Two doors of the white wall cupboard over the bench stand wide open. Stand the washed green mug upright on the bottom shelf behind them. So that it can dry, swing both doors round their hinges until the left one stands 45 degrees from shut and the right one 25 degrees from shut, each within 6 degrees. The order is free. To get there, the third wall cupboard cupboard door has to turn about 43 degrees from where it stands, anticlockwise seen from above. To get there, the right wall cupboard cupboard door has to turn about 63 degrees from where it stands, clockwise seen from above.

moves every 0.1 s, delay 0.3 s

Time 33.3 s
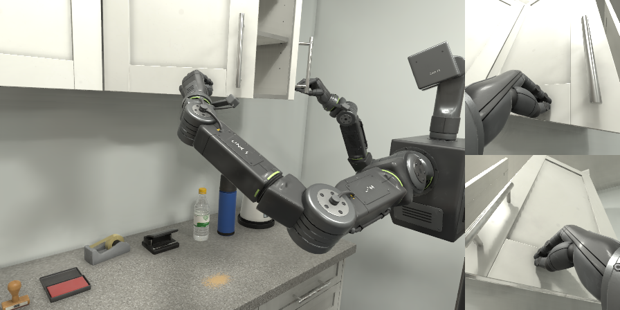C511 R555492537402510484486404525000t512534605i518542605m503541605r490541602l476544592e641569563 L486495458529503596555581480000t512464604i519458606m504459605r490458602l477456592e542550382

R486499504504502498500 L503499504
R488499504503502498500
R490499503503502499500
R492499502502502499500
R494499502502501499500
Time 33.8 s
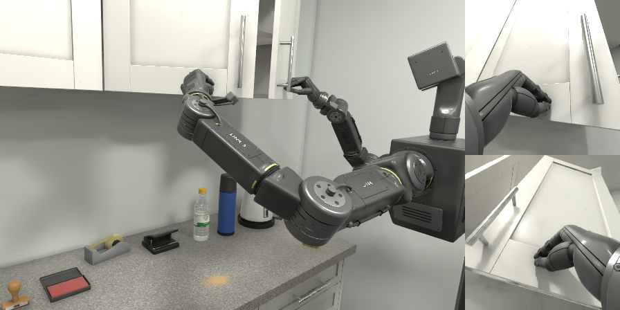C511 R547492539402514488484403519000t512534605i518542605m503541605r490541602l476544592e638564563 L486495461530508595553581477000t512464604i519458606m504459605r490458602l477456592e541548383

R496499502
hold
R501499501
R502499500
hold
